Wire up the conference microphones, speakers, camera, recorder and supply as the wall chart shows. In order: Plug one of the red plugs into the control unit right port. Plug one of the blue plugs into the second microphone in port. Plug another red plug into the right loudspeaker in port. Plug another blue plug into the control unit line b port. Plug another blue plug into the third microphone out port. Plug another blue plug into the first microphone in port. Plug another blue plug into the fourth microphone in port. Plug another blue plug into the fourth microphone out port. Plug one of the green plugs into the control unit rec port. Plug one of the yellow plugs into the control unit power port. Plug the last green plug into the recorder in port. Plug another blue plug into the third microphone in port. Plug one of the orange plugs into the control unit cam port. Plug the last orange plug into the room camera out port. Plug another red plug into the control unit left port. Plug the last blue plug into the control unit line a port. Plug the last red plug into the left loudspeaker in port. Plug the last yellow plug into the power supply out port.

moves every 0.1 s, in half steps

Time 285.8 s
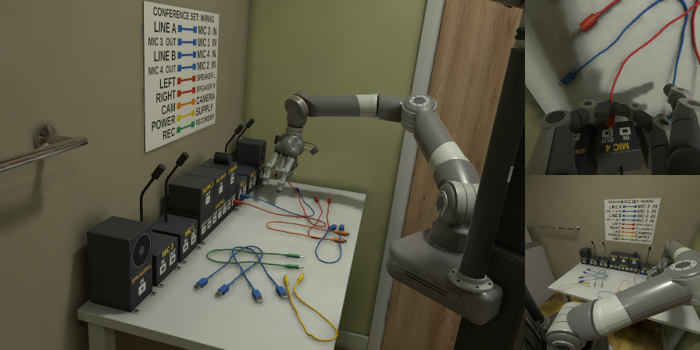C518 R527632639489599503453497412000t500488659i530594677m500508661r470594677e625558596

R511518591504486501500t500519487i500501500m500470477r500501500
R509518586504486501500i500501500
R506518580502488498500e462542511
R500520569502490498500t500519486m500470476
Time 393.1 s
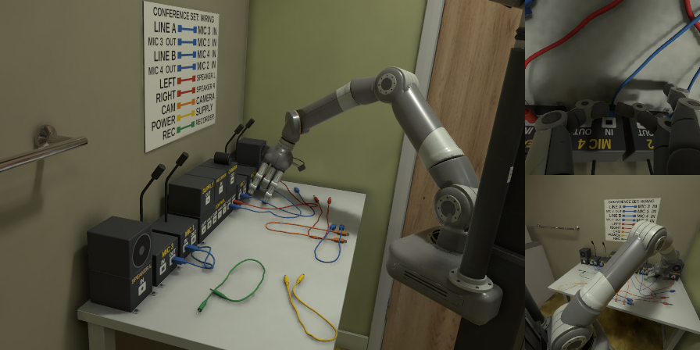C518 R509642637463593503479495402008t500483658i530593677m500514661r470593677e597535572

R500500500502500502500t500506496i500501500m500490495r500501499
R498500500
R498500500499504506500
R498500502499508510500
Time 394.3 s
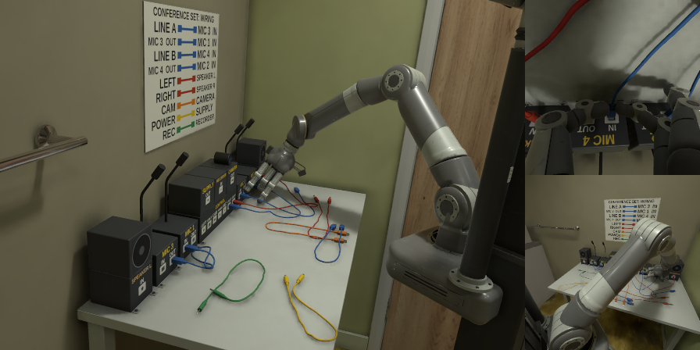C518 R507642638453588507471492405008t500483658i530594677m500514661r470594676e602533572

hold
R500500502500498498500
R500498502501498496500
R495498503501496496500
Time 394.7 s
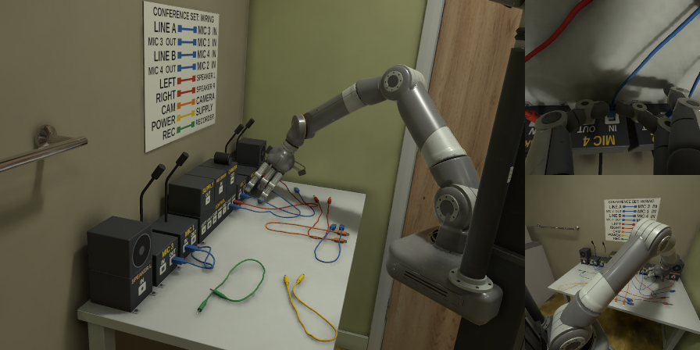C518 R507642638454588507471493404008t500483658i530594677m500514661r470594676e601534572

R493498503501494496500
R489500504500494498500t500507496m500488493
R489500504500494500500t500508495m500486491
Rt500509494m500483490
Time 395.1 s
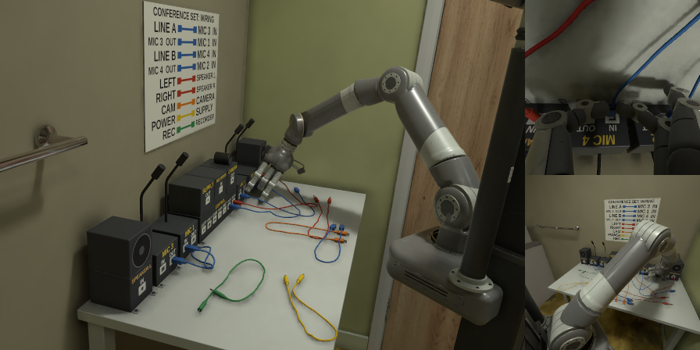C518 R507642639455589505475493403009t500483658i530594677m500515661r470594676e600535573

R490500502500496500500t500511494m500481489
Rt500512493m500480488
Rm500479488
hold
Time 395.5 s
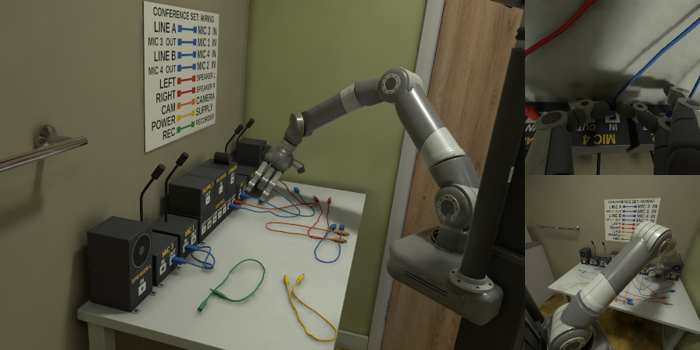C518 R507642639455589505477493403009t500483658i530594677m500515660r470594676e600536574

hold
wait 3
R492502501
R494502499
R496502499
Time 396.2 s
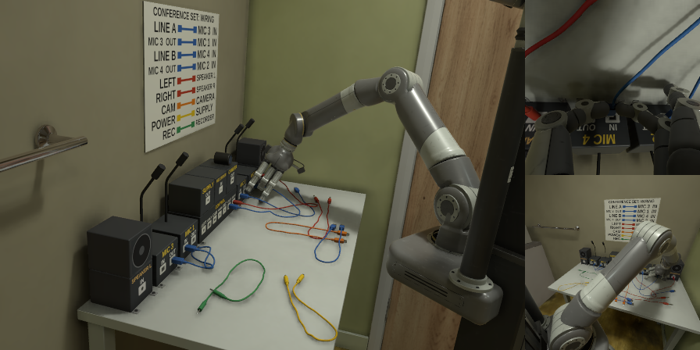C518 R507642639455589505477494403009t500483658i530594677m500515660r470594676e600536574

R502500498
R507500497
R510500498t500511493m500481488
R510500499t500508495i500498500m500486492r500498501
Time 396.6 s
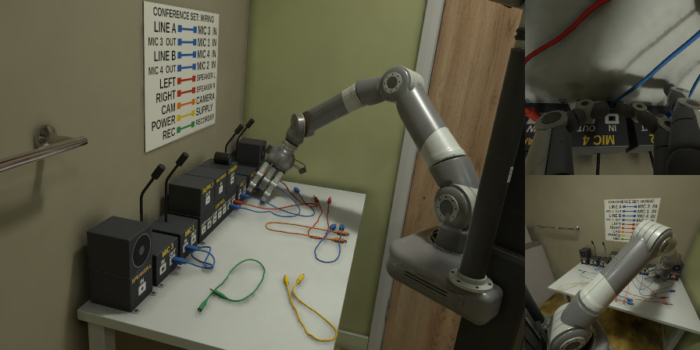C518 R508642639455589505477493403008t500483658i530594677m500514661r470594676e601535573

R506500499t500506497m500490494
Ri500499500r500499501
R502498500i500501500
Rr500501500
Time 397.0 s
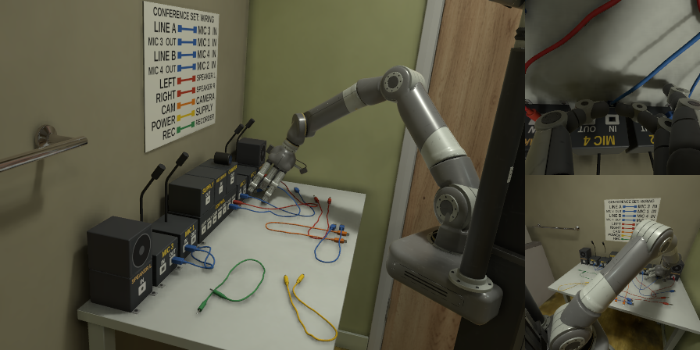C518 R509642639455589504477493403008t500483658i530593677m500514660r470593677e602534573

hold
hold
R502500500
R508498503498500500500
R517496509494500499500
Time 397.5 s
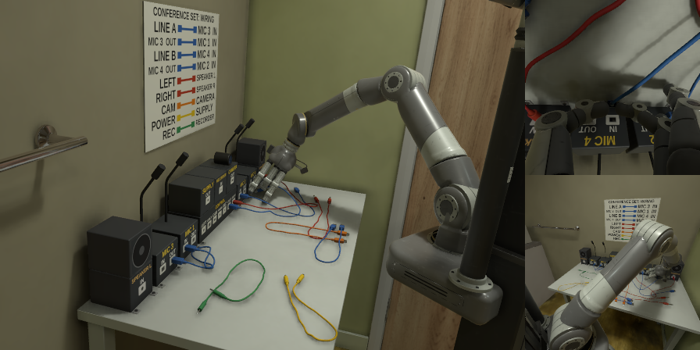C518 R510642639455589504477493403008t500483658i530594677m500514660r470594677e602534574

R526494514492498499500
R532494515490498499500
R532496513488498498500
R527504508490500497500
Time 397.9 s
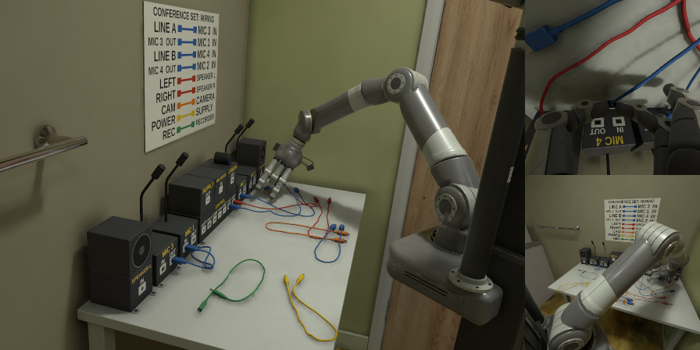C518 R516640642456590497478486403008t500483658i530594677m500514660r470594677e606536577

R523512506493500493500
R516514500496500489500
R513518496498500490500
R509518495
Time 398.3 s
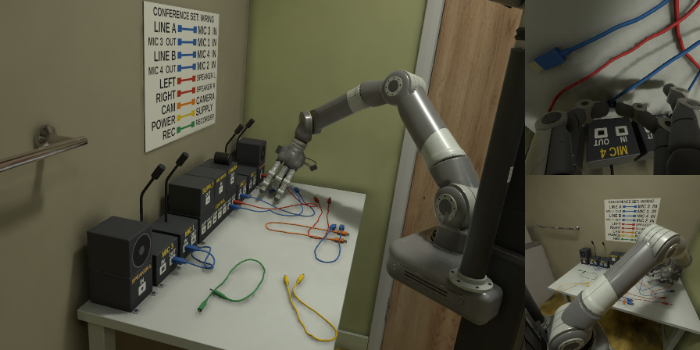C518 R520644642462592493477484404008t500483658i530594677m500514660r470594677e604538578

R506516499
R504512499
R502506498
hold
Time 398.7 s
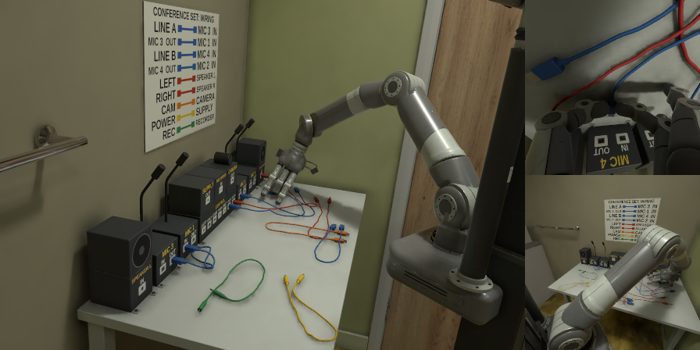C518 R522646641463592493477484404008t500483658i530594677m500514660r470594677e604538578

hold
Rt500503498m500495498
Rt500500499m500499500
Rt500498500m500502500
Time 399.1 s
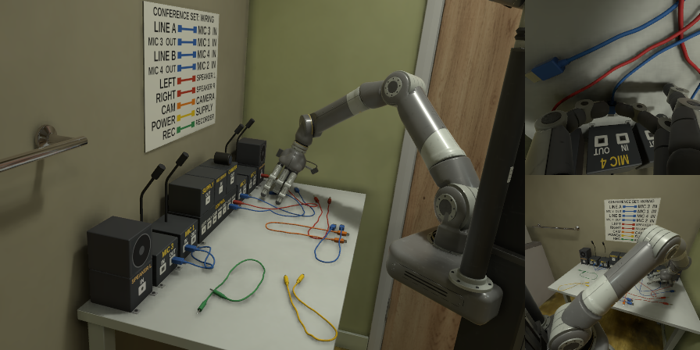C518 R522646641463592493477484404009t500482658i530594677m500514661r470594677e604538578

Rt500497500m500503500
Rt500495501m500505500
Rt500495500i500512494m500506500r500511494
Ri500517491r500519490
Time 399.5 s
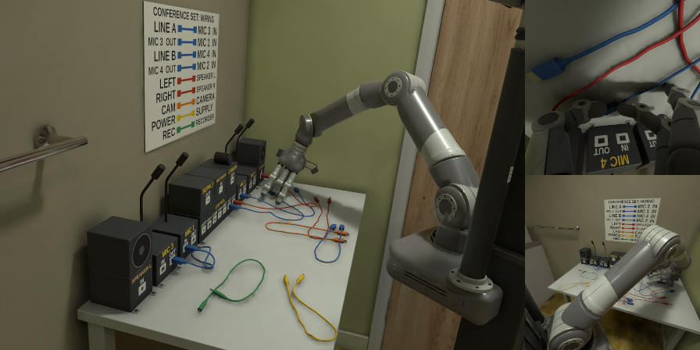C518 R522646642463592494477484404018t500478658i530599675m500519661r470598675e604538578

Ri500517491r500520488
Ri500516489m500501500r500517488
Rt500500499i500514490r500512491
Rt500501500i500511491r500510492
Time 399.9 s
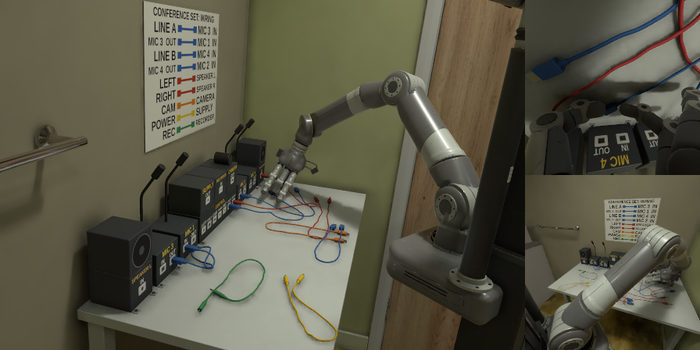C518 R522646641463592494477484404021t500477658i530619662m500521661r470620661e604538578

Ri500508493r500507495
R500500500500500498500
R500502500504502499500i500503497r500503497
R500506498510504498500i500503497r500502498
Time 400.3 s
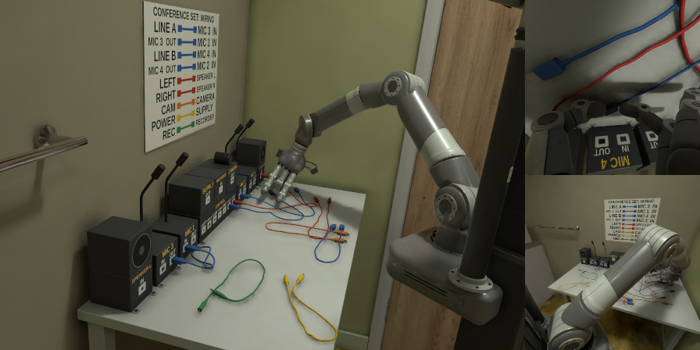C518 R522647642463593496476486404020t500478658i530619662m500521661r470624657e604538578

R500508498519506495500i500503497r500501499
R500510498519508493500i500503497
R500510500513504496500i500503497
R500510502506502499500i500504496
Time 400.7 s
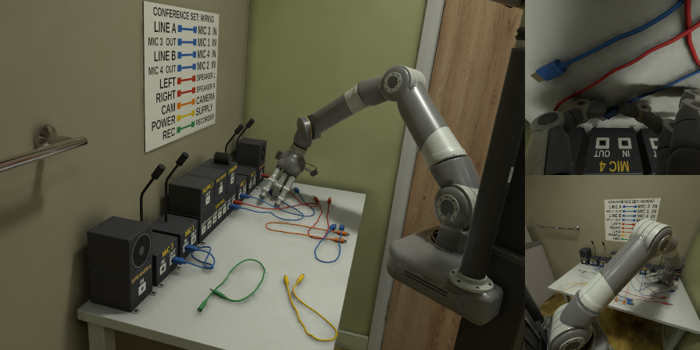C518 R522648642466594507472497404020t500478658i530620661m500521660r470625657e602534573

Ri500504496
R498510498i500505496
R498510498504500499500
Ri500505495
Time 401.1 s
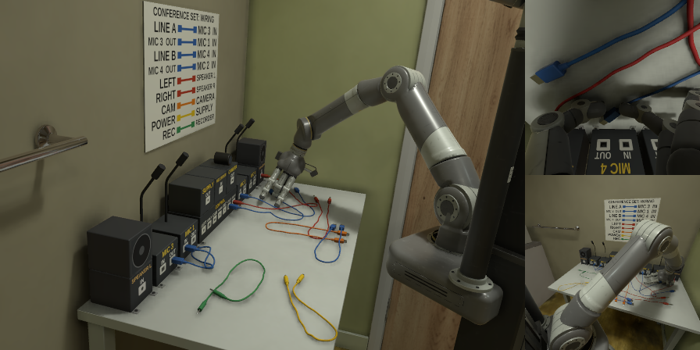C518 R522649642467594506472497404020t500478658i530623658m500520660r470625657e602534573

Ri500505495
Ri500505495
Rt500499500
R498504498i500507493
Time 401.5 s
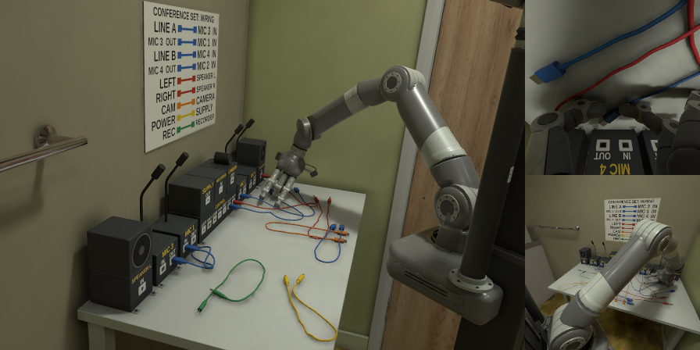C518 R522649642467594507472497404019t500478658i530626656m500520659r470625657e601534573

R498502500i500504495
R498496500i500504495m500502501e491494491
R498490500502502500500i500499500
R494482497500512500500i500499501
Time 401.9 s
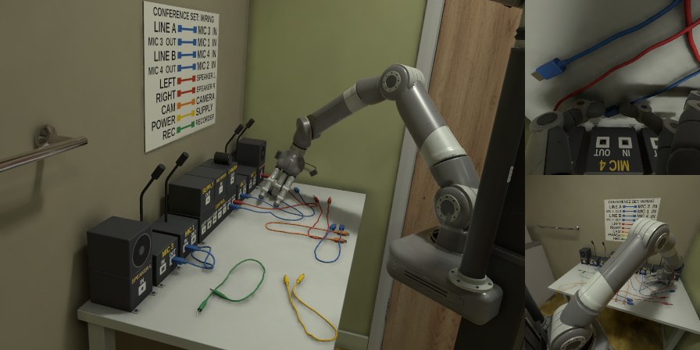C518 R521647642467594509470498405021t500477658i530624657m500521660r470625657e600533571

R492476497500522500500
R487474494500532500500i500501499
R485474494500540498500i500503497m500499500
R486480496500536498500
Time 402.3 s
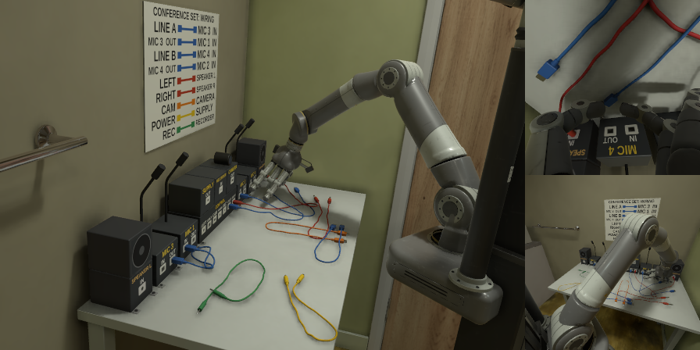C518 R519642641471594517446498416021t500477658i530622659m500521660r470625657e596529564

R488484496500526500500
R496492499500516500500
hold
hold
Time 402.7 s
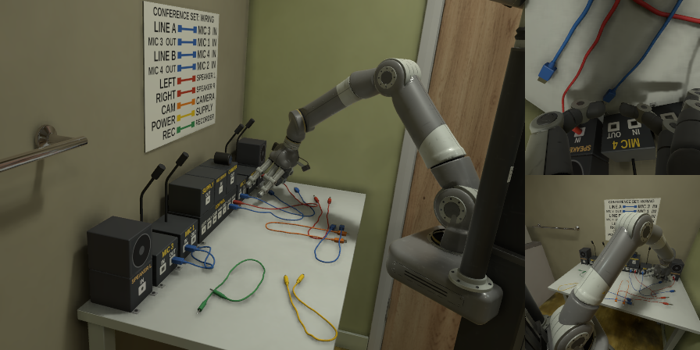C518 R518640641472594520438498422021t500477658i530622659m500521660r470625657e593528561

hold
R498500498t500498500m500502500
R496502497500496500500
R496508499502494500500
R498516502502494500500
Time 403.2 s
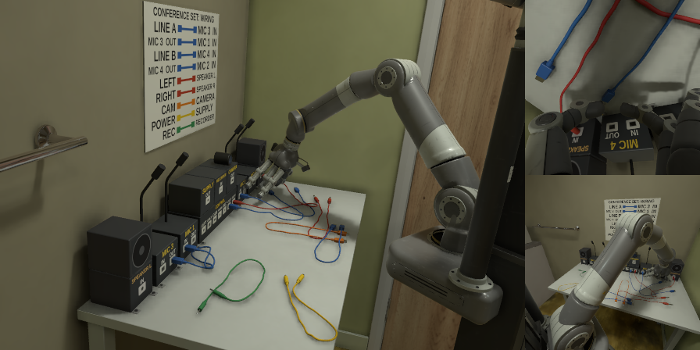C518 R517641640472594519440499420024t500475658i530622659m500522660r470625657e593528561

R498522500500496500500m500501500
R498526500500496500500
R498526500
R500522500
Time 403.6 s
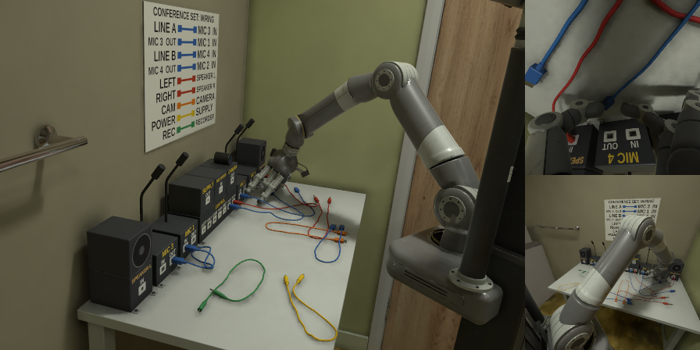C518 R517646640471594519442499418025t500475658i530622659m500523660r470625657e592531563

R500518500
R500516498
Ri500502498
R500510498500500498500i500502498
